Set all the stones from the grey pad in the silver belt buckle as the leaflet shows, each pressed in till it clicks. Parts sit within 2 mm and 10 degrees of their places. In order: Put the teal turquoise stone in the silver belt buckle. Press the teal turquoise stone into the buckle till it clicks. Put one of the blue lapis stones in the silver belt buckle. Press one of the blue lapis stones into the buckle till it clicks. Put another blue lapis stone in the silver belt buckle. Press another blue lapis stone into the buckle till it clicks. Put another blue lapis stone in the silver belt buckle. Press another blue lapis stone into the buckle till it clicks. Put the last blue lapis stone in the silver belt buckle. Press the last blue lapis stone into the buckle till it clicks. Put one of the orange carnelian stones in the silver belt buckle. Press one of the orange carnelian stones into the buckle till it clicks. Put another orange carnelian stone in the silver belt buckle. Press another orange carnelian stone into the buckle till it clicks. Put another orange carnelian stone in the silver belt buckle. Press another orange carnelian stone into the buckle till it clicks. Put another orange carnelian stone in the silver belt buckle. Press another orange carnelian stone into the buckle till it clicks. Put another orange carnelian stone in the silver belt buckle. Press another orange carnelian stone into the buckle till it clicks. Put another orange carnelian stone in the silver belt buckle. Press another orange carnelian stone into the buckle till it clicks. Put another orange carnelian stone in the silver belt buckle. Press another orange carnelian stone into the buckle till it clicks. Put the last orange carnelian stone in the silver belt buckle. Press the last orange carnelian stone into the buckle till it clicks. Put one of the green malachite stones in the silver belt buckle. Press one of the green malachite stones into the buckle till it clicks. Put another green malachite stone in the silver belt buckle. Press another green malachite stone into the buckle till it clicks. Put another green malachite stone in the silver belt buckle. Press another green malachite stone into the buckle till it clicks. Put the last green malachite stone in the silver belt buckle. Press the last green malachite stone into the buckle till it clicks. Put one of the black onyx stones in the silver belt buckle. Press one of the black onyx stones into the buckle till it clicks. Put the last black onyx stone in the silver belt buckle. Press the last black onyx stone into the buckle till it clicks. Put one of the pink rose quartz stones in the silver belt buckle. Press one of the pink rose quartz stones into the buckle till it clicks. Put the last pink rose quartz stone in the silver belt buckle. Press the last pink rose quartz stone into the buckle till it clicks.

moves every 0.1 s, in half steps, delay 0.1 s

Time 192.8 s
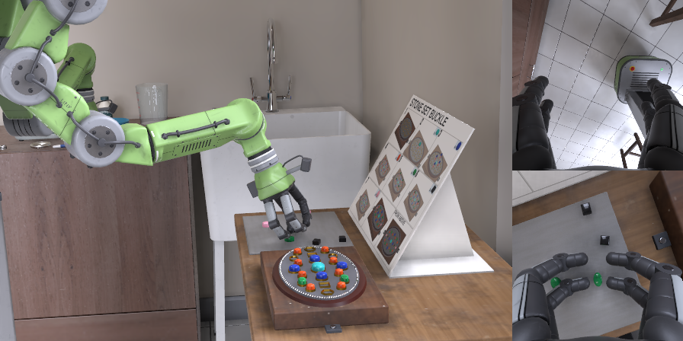C513 R514633659540591489473500404020t518481631i518518630m482519631r482481631e419574633 L384616791500600500547500412126t518574647i518426647m482426647r482574647e368576719

R498510499
hold
hold
Rt500504500i500497500m500497500r500502500
Rt500506500i500495500m500495500r500505500
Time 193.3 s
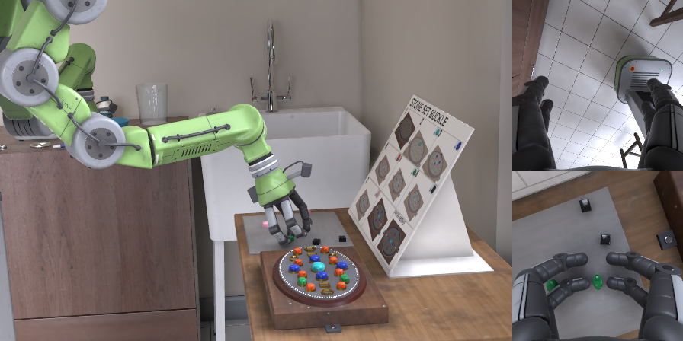C513 R514635659540591489473500404020t518481631i518518630m482519630r482482630e419575633 L384616791500600500547500412126t518574647i518426647m482426647r482574647e368576719

hold
Rt500504500i500495500m500495501r500504501
Rt500499499i500498499m500498499r500501499
Rt500504497i500491496m500492496r500508496
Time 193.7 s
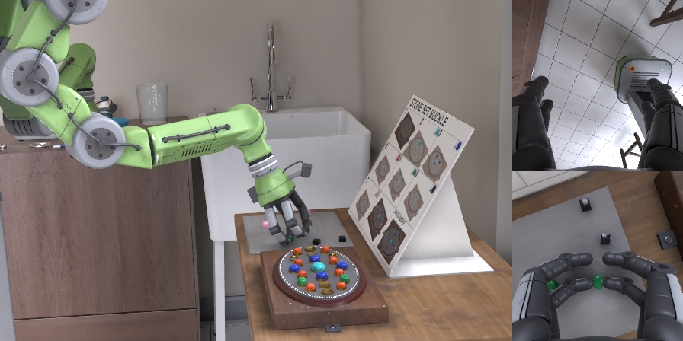C513 R514635659540591489473500404008t518488631i518512630m482514630r482486630e419575633 L384616791500600500547500412126t518574647i518426647m482426647r482574647e368576719

Rt500508494i500486491m500486491r500515491
Rt500509494i500486491m500485491r500516491
Rt500505498i500493496m500487493r500513493
R501494498t500500501i500499500m500492496r500508496
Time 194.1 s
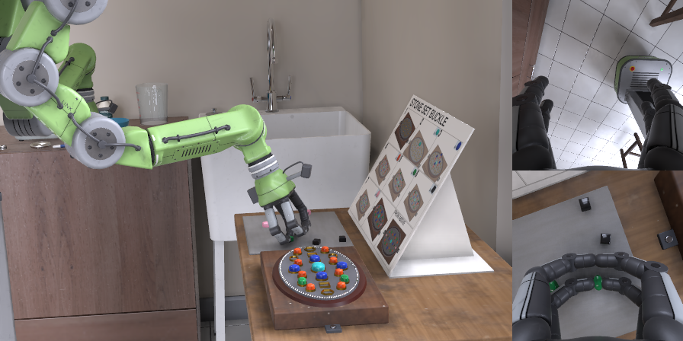C513 R514635659540591489473500404000t518492626i518504626m482512629r482488629e419575633 L384616791500600500547500412126t518574647i518426647m482426647r482574647e368576719

R504488498t500496504i500507505m500499502r500501502
R507476498501508498500e507488503
R511466493501516498500
R514458483500526500500m500497500r500502500
